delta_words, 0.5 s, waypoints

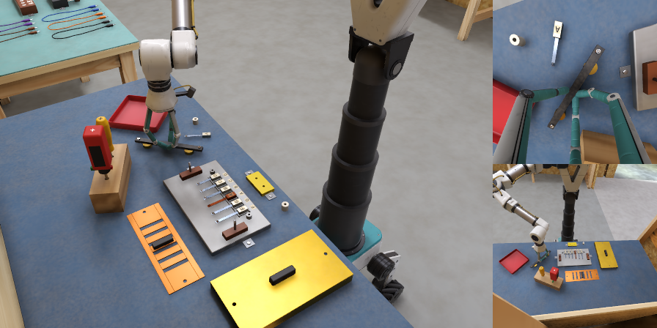R -232 786 964, -3 100 3, -21 3 -98, 9, tips 0 -19 199, 4 5 198, -5 5 197. Base. Camera 808, 0 67 75, 100 0 0

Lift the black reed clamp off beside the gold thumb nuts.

R left 1 up 2 open 2t500499500i501500501m499500501 B500500500
